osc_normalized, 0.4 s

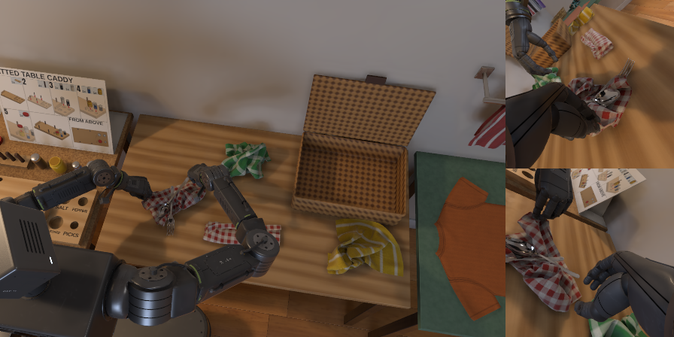R 521 -165 107, -1 0 -100, 62 78 0, 27, tips 13 19 104, 18 59 105, 2 59 105, -11 59 102, -23 61 91. L 458 22 63, 0 0 -100, -18 98 0, 0, tips 12 -35 105, 18 -44 106, 5 -43 106, -10 -38 102, -23 -40 92. Base. Camera -51 -435 1420, 45 6 -89, 15 -99 1

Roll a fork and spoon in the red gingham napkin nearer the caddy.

[-0.051, 0.102, -0.008, -0.001, -0.002, 0.236, 0.33, 0.000, 0.000, 0.000, 0.000, 0.000, 0.000, 0.000, 0.000, 0.000, 0.000, 0.000, 0.000, 0.000, 0.000, 0.000, 0.034, 0.111, -0.054, 0.000, 0.000, 0.000, 1.00, 0.000, 0.000, 0.000, 0.000, 0.000, 0.000, 0.000, 0.000, 0.000, 0.000, 0.000, 0.000, 0.000, 0.000, 0.000, 0.000, 0.000, 0.000]
